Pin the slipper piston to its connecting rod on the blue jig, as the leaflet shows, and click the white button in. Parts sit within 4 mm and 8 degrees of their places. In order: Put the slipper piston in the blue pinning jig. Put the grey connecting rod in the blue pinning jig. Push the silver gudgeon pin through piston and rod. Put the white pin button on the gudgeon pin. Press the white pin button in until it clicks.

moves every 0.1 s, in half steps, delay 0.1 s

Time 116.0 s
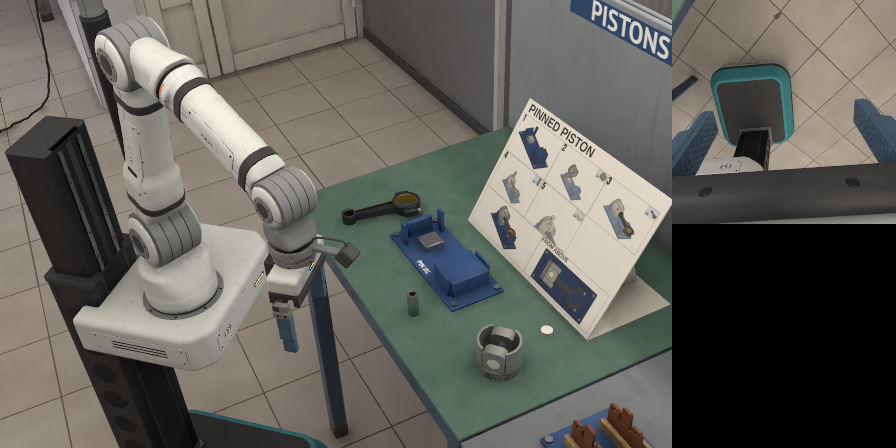C538 R468720467500600499467500406110e409635534

hold
R509504505498506501500
R523510511496514502500
R546520520491526504500
R568530529487540504500
R586538538482550504500
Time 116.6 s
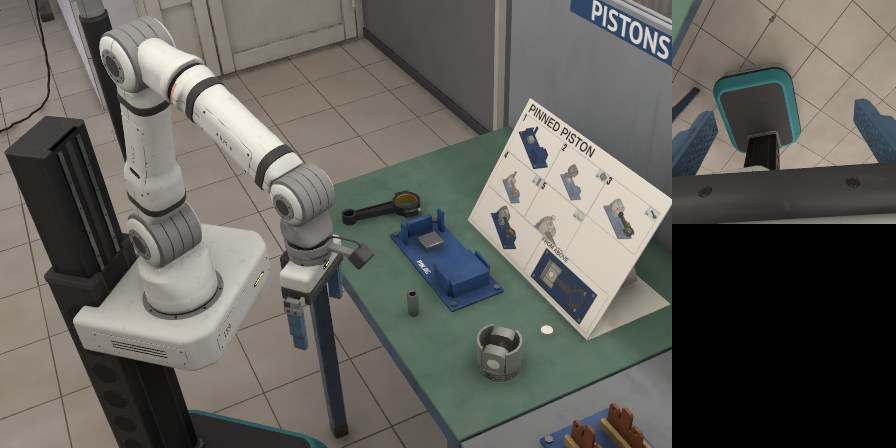C538 R477724471497600494451493413110e413636533

R597542543479556503500
R602542543478560500500
R603544545477560498500
R601544546475560495500
R603544545474560493500
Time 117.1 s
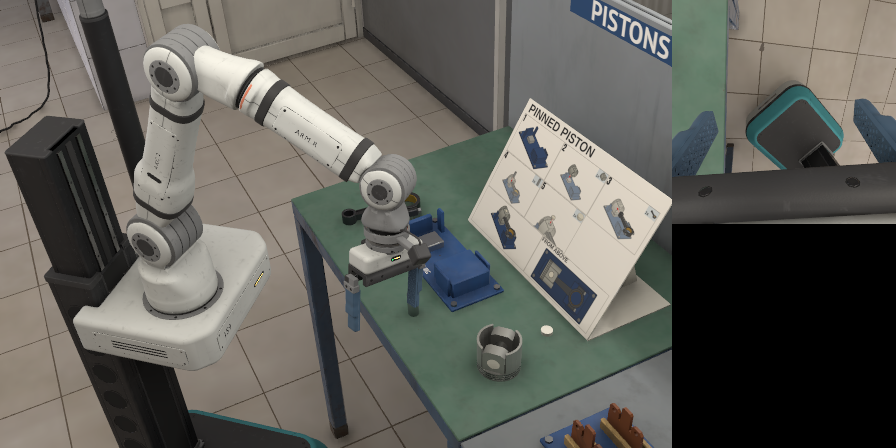C538 R503735482489597477414479453110e432642532

R603544545473558491500
R603544545473558491500
R603544545471558487500
R603542545471556486500
R598546545471552486500
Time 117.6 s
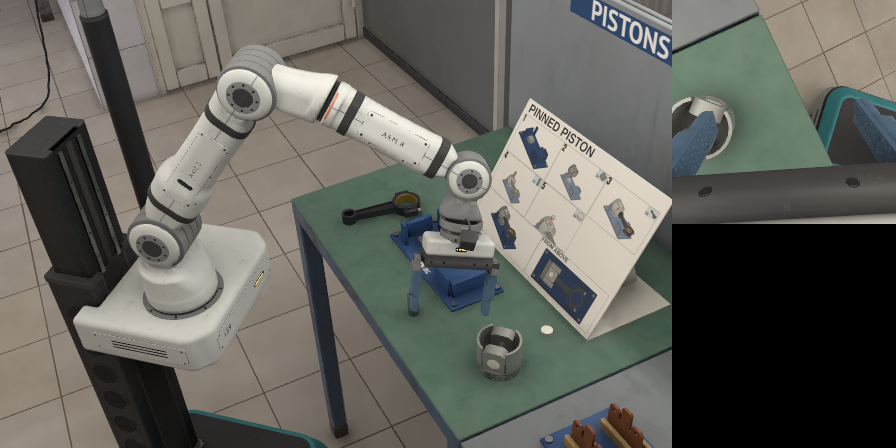C538 R530746494481590462402483507110e458656536

R592550542471550483500
R579558534474542484500
R562564527480532487500
R540564518487520491500
R520552508
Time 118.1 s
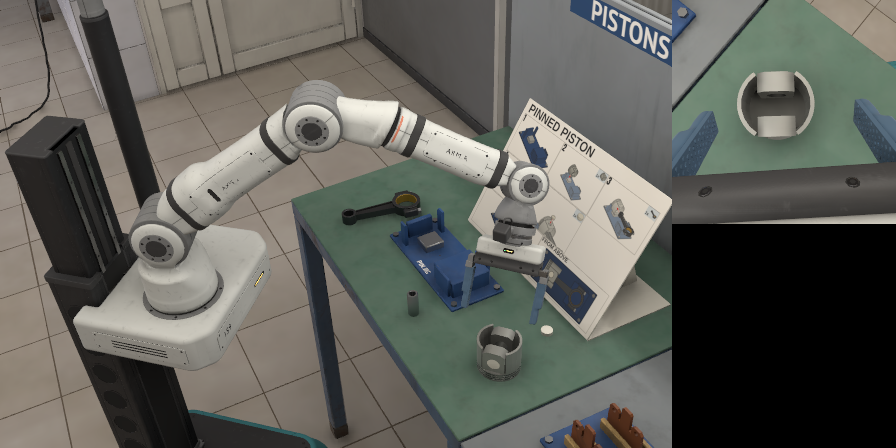C538 R548760502476584452409498541110e475673540

R505532502498502496500
hold
R498502501500500500500
hold
R500500500500500500486
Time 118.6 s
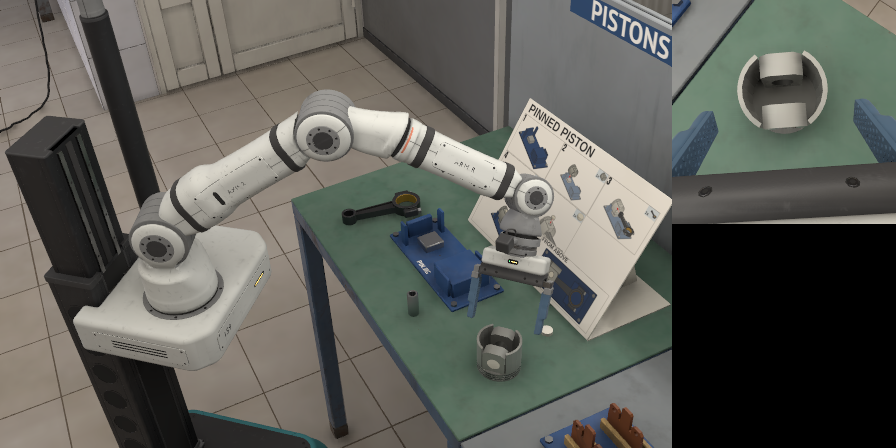C538 R550766503476584451410500543110e479679541

R496508493
R493522486
R488538477
R486550471
R487548473
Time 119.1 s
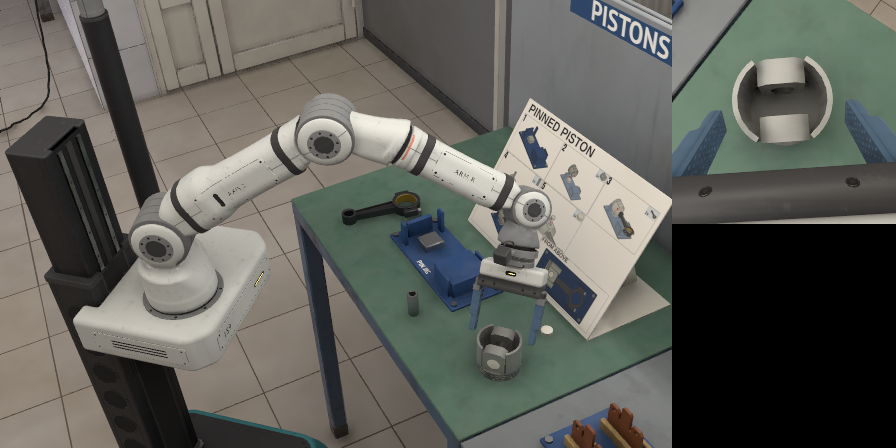C538 R548771500476584451410500543096e479680539

R488538477
R493524486
hold
hold
R500498500500500500469
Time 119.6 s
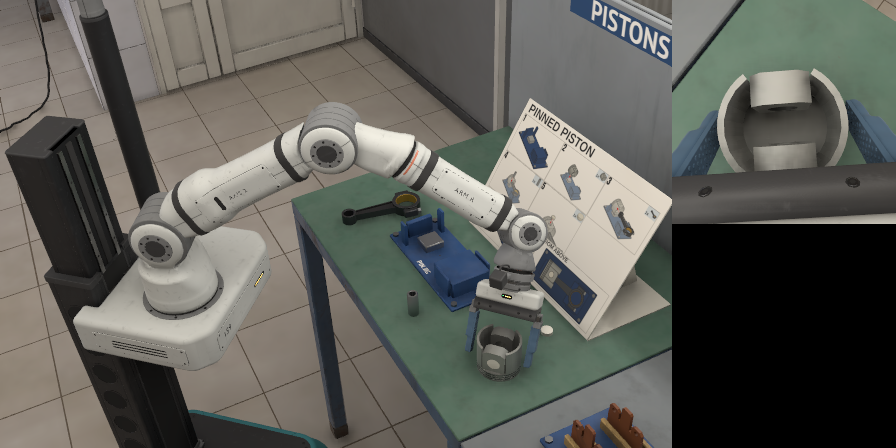C538 R546779495476584451410500543096e481682537

hold
hold
hold
hold
hold
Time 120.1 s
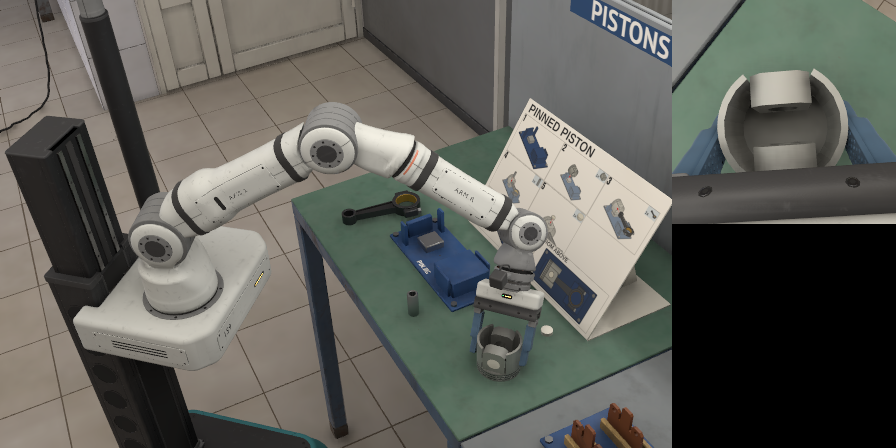C538 R546779495477584451410500543079e481682537

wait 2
R498480501
R499458503
R497428513504498500500
R493414526513496503500
R487418546523494506500
